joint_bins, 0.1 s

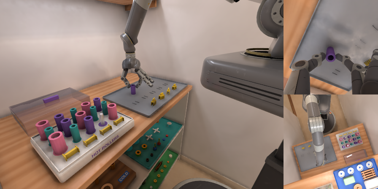R joints -22 55 -12 85 0 49 119, 659 141 68, -2 -3 -100, -60 -80 3, 30, tips 0 -28 176, 30 125 157, 0 25 178, -30 121 161. Torso joints 862. Base. Camera -97 494 392, 79 -44 -43, -49 -87 -2

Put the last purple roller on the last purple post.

128 128 128 128 128 128 128 22 128 131 127 128 126 129 128 122 126 128 127 129 128 128 128 128
